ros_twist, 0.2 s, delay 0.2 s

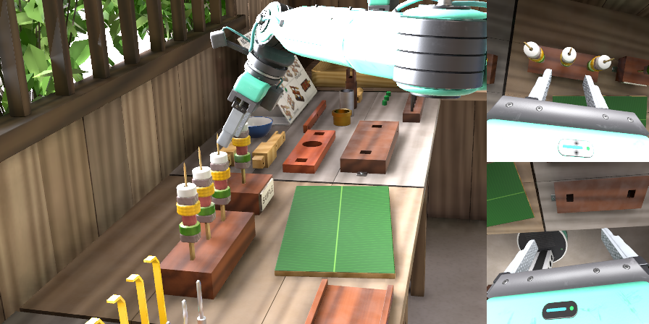R 471 -381 310, 0 0 -100, 0 -100 0, 110. L 724 158 253, 50 -6 -87, -12 -99 0, 54. Camera 476 1330 608, 18 -93 -32, -98 -17 -6

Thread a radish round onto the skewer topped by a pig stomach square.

right_twist: {linear: {x: 0.001, y: 0.001, z: 0.000}, angular: {x: 0.00, y: 0.00, z: 0.00}}
right_gripper: {position: 0.110}
left_twist: {linear: {x: 0.000, y: 0.001, z: 0.000}, angular: {x: 0.00, y: 0.00, z: 0.00}}
left_gripper: {position: 0.054}
